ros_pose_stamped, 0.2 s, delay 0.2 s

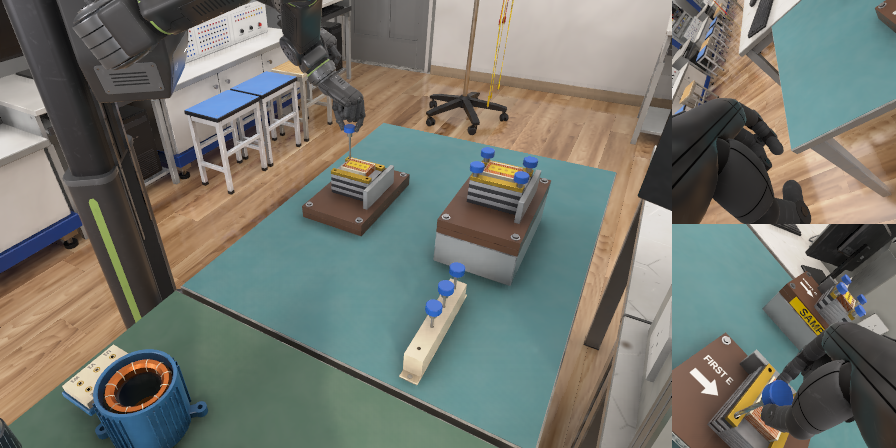R 475 -79 164, 2 -4 -100, 87 -50 3, 10, tips 12 25 104, 12 56 105, 5 38 53, -9 36 47, -18 35 42. L 453 289 181, 0 0 -100, -93 38 0, 16, tips 14 -20 90, 14 -59 92, 5 -36 62, -8 -34 55, -18 -33 50. Base. Camera 354 -1074 617, 7 81 -58, 99 -11 -3
right_pose: {position: {x: 0.4755, y: -0.0794, z: 0.1645}, orientation: {x: 0.866, y: 0.500, z: -0.003, w: 0.022}}
right_gripper: {position: 0.0097}
right_thumb: {thumb_x: 0.0121, thumb_y: 0.0245, thumb_z: 0.1041}
right_index: {index_x: 0.0123, index_y: 0.0561, index_z: 0.1052}
right_middle: {middle_x: 0.0054, middle_y: 0.0376, middle_z: 0.0526}
right_ring: {ring_x: -0.0088, ring_y: 0.0362, ring_z: 0.0472}
right_little: {little_x: -0.0184, little_y: 0.0352, little_z: 0.0425}
left_pose: {position: {x: 0.4532, y: 0.2895, z: 0.1812}, orientation: {x: -0.558, y: 0.830, z: -0.002, w: 0.001}}
left_gripper: {position: 0.0157}
left_thumb: {thumb_x: 0.0137, thumb_y: -0.0195, thumb_z: 0.0901}
left_index: {index_x: 0.0140, index_y: -0.0595, index_z: 0.0917}
left_middle: {middle_x: 0.0055, middle_y: -0.0362, middle_z: 0.0620}
left_ring: {ring_x: -0.0080, ring_y: -0.0339, ring_z: 0.0553}
left_little: {little_x: -0.0182, little_y: -0.0332, little_z: 0.0498}
base: {forward: 0.0000, left: 0.0000, turn_left: 0.000}

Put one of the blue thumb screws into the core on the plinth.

right_pose: {position: {x: 0.4760, y: -0.0792, z: 0.1555}, orientation: {x: 0.866, y: 0.500, z: -0.003, w: 0.022}}
right_gripper: {position: 0.0000}
right_thumb: {thumb_x: 0.0133, thumb_y: 0.0407, thumb_z: 0.0991}
right_index: {index_x: 0.0154, index_y: 0.0389, index_z: 0.1000}
right_ring: {ring_x: -0.0090, ring_y: 0.0364, ring_z: 0.0472}
right_little: {little_x: -0.0181, little_y: 0.0352, little_z: 0.0424}
left_pose: {position: {x: 0.4533, y: 0.2894, z: 0.1812}, orientation: {x: -0.558, y: 0.830, z: -0.002, w: 0.001}}
left_gripper: {position: 0.0154}
left_thumb: {thumb_x: 0.0138, thumb_y: -0.0194, thumb_z: 0.0901}
left_index: {index_x: 0.0135, index_y: -0.0588, index_z: 0.0917}
left_middle: {middle_x: 0.0055, middle_y: -0.0362, middle_z: 0.0621}
left_ring: {ring_x: -0.0080, ring_y: -0.0339, ring_z: 0.0554}
left_little: {little_x: -0.0179, little_y: -0.0331, little_z: 0.0492}
